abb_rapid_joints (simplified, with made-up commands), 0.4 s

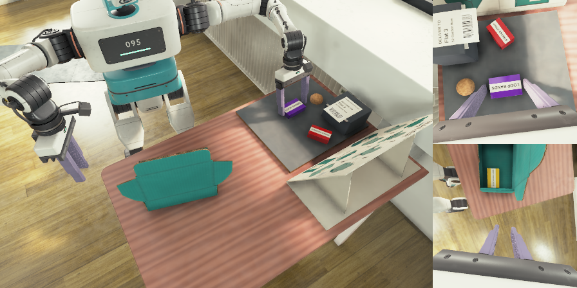R joints 108 39 -84 84 98 -105 -31, 520 -225 951, 9 0 -100, 97 -22 9, 34. L joints 115 104 -111 116 79 -82 26, 363 517 774, 25 6 -97, 24 -97 0, 104. Torso joints 205. Base. Camera 1029 -5 1608, -57 18 -80, 33 94 -3
T_ROB_R: MoveAbsJ [107.8,38.8,-83.7,83.6,98.3,-105.1,-30.9], v10, fine, tool0;
T_ROB_R: g_MoveTo 33.7;
T_ROB_L: MoveAbsJ [114.9,104.1,-111.4,115.5,79.4,-81.6,26.4], v10, fine, tool0;
T_ROB_L: g_MoveTo 103.6;
Set_torso [204.8];
Set_base [0.0,0.0,0.0];

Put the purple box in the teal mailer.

T_ROB_L: MoveAbsJ [114.9,104.1,-111.3,115.5,79.4,-81.7,26.4], v10, fine, tool0;
T_ROB_L: g_MoveTo 99.2;
Set_base [-0.1,0.0,0.0];
